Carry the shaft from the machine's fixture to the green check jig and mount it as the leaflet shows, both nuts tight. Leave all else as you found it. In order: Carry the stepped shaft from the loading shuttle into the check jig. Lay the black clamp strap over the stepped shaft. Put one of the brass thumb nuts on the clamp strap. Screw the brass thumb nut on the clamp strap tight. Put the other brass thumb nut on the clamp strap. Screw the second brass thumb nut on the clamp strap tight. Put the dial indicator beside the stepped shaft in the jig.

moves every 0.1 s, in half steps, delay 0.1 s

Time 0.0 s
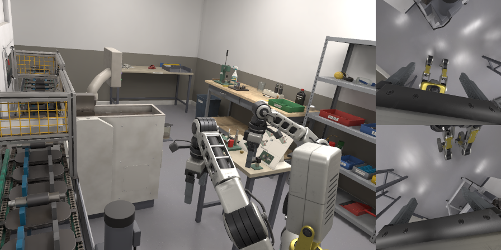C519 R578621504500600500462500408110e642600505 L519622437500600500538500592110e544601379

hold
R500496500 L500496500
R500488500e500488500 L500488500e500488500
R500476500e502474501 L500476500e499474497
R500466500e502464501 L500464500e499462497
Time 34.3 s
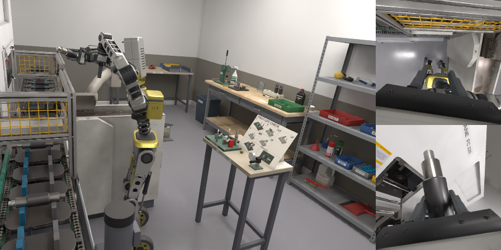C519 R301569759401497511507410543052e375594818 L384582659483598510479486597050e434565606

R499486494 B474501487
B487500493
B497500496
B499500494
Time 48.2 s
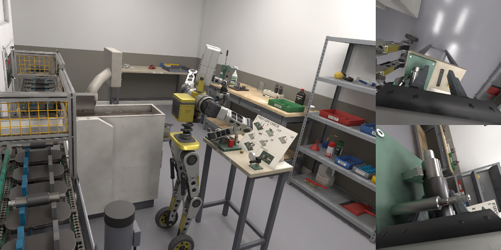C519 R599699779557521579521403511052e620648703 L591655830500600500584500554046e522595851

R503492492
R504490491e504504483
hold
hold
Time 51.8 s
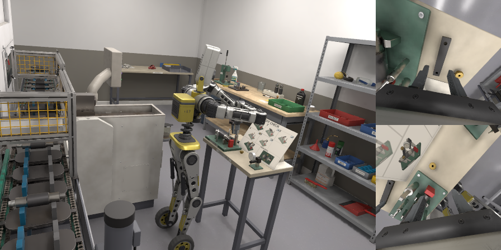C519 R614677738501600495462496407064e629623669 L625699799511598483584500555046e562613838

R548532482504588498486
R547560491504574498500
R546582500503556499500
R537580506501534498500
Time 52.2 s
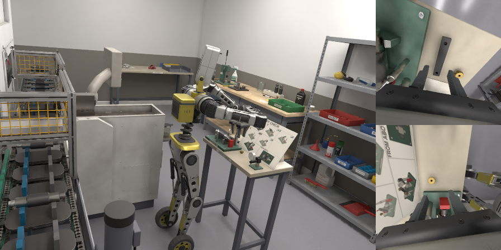C519 R625687735499600498416498445050e628630664 L625699799511598483584500555046e562613838

R523564509501514498500
R510536507 L500500500
hold
R500500500500500500500
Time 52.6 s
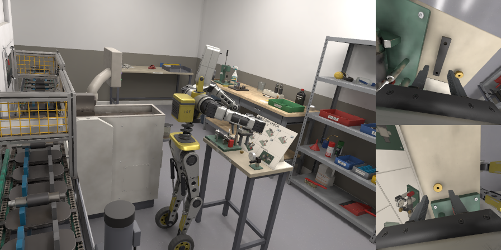C519 R629699737499600499411499455050e628634666 L625699799511598483584500555046e562613838

hold
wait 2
R500502500 L502500501
R500504500
L502502501
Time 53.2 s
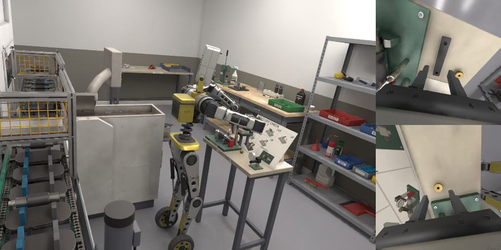C519 R629699736499600499411499455050e627634666 L626699800511598483584500555046e562613838

hold
hold
L502524501
L503546499
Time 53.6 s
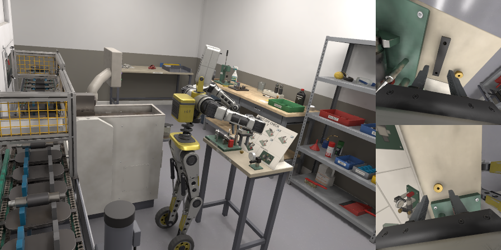C519 R629699736499600499411499455050e627634666 L626700800511598483584500555046e562614838

L502552501
L502546501
R500500500 L500542500
L500534500
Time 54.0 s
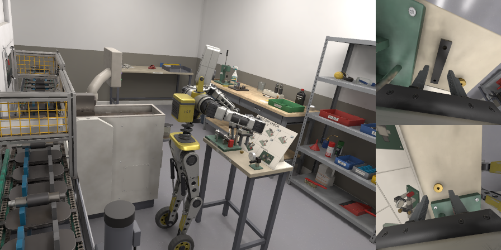C519 R629699737499600499411499455050e627634666 L626711800511598483584500555046e564621836

L500520500
hold
hold
L500500500500500500460
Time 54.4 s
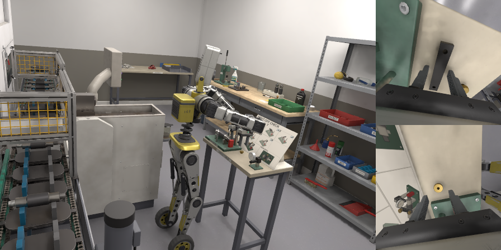C519 R629699737499600499411499455050e627634666 L626714800511598483584500555046e565622836

L500500500500500500460
L500500500500500500472
hold
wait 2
L498476499498502499500
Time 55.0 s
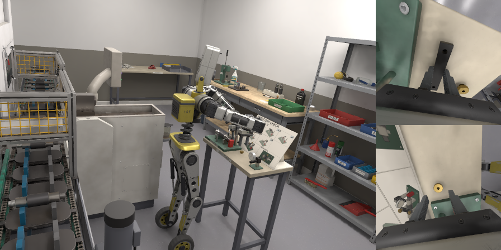C519 R629699737499600499411499455050e627634666 L626714800511598483584500555024e565622836

L498450499498504499500
L498420496500508500500e489452509
L491402492500512500500e482442512
L490386490500516500500e477440513
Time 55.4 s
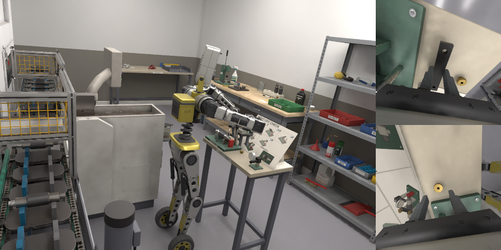C519 R630699737499600499411499455050e627634666 L626702799510598482586500551024e562613838

L486382488500522500500e476444510
L476394479500540500500e478454507
L464416468500558500500e483464503
L455444462500572500500
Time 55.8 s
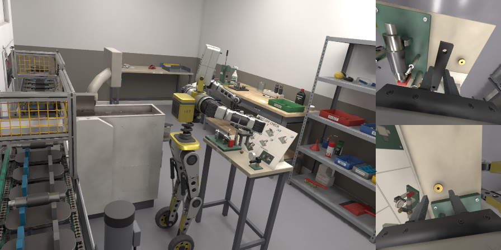C519 R629699737499600499411499455050e627634666 L621679795506598480596500528024e557603840

L450470459500580500500
L446488458500582500500
L446496458501582503500
L449500458501582503500
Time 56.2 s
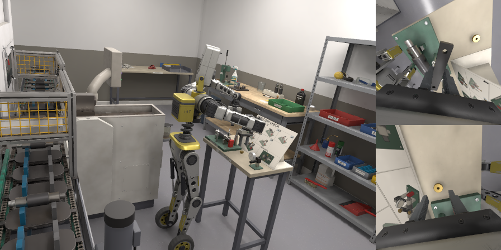C519 R629699737499600499411499455050e627634666 L610673786494598480595500469024e558603839

L450502459500582500500e516498487
L453506463500578500500e517498485
R500500500 L456512468500568500500e520506485
L470526477499548502500e517512490
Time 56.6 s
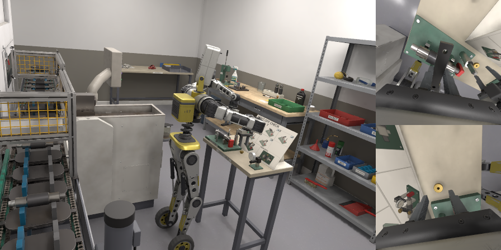C519 R629699736499600499411499455050e627634666 L599674778484598488560500420024e562603836

L485532487499526502500
L493522496500510500500
hold
hold
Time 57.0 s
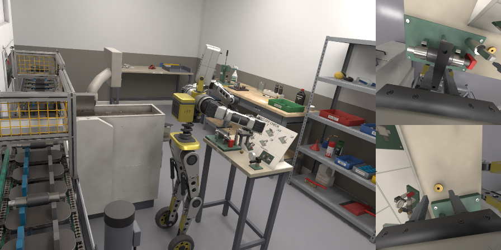C519 R630699737499600499411499455050e627634666 L596679775482598491545500411024e563606835

L500498500
L500500500
L500506500
L502514501
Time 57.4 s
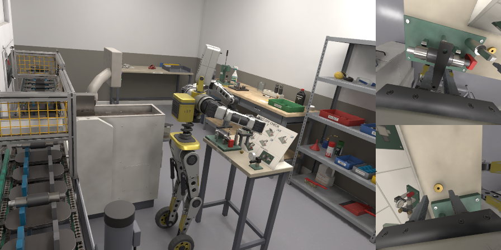C519 R630699737499600499411499455050e627634666 L596680776482598491545500411024e564606835

L502516501
L500512500
L500512500
L500516500
